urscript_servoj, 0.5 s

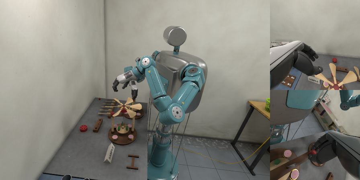R joints 20 33 -28 132 70 -94 -35, 284 -114 216, 1 0 -100, -8 100 0, 13, tips 15 31 124, 21 59 126, 4 59 125. L joints 61 35 -34 128 49 -104 83, 460 131 428, 11 -46 -88, -97 -24 0, 31, tips 15 -23 125, 22 -69 125, 4 -70 125. Torso joints 416. Base. Camera 628 854 784, -31 -84 -44, -95 31 7
servoj([0.3488, 0.5822, -0.4811, 2.3118, 1.2215, -1.6407, -0.6133]) # right
rq_move(221) # right
set_thumb([0.015, 0.031, 0.124]) # right
set_index([0.021, 0.059, 0.126]) # right
set_middle([0.004, 0.059, 0.125]) # right
servoj([1.0683, 0.6116, -0.5864, 2.2403, 0.8607, -1.8208, 1.4445]) # left
rq_move(172) # left
set_thumb([0.015, -0.023, 0.125]) # left
set_index([0.022, -0.069, 0.125]) # left
set_middle([0.004, -0.070, 0.125]) # left
set_torso([0.416])
set_base([0.000, 0.000, 0.0000])

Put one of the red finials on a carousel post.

servoj([0.3194, 0.5882, -0.4929, 2.2919, 1.1965, -1.6091, -0.6486]) # right
rq_move(255) # right
set_thumb([0.015, 0.035, 0.123]) # right
set_index([0.021, 0.056, 0.125]) # right
set_middle([0.004, 0.058, 0.125]) # right
rq_move(170) # left
set_index([0.022, -0.070, 0.125]) # left
